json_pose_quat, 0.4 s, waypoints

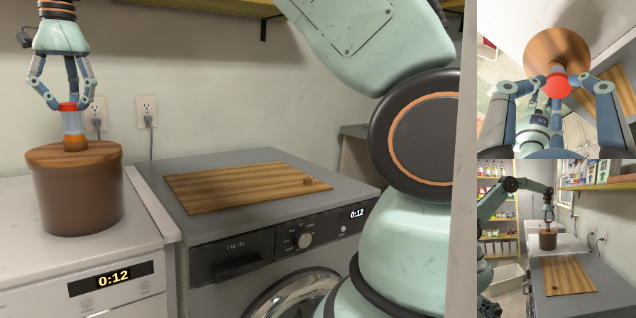R 585 78 256, 1 0 -100, -13 -99 0, 38, tips 0 -26 145, 25 14 146, -23 13 146. Base. Camera -49 359 328, 58 -77 -28, -79 -61 2
{"arm": {"position": [0.585, 0.078, 0.256], "rotation": [0.002, 0.998, -0.064, 0.006], "gripper": 0.038, "thumb": [0.000, -0.026, 0.145], "index": [0.025, 0.014, 0.146], "middle": [-0.023, 0.013, 0.146]}, "base": [0.000, 0.000, 0.000]}

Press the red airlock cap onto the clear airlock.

{"arm": {"position": [0.586, 0.078, 0.236], "rotation": [0.002, 0.998, -0.064, 0.003], "gripper": 0.023, "thumb": [0.000, 0.003, 0.129], "index": [-0.012, -0.008, 0.121], "middle": [0.013, -0.008, 0.121]}}
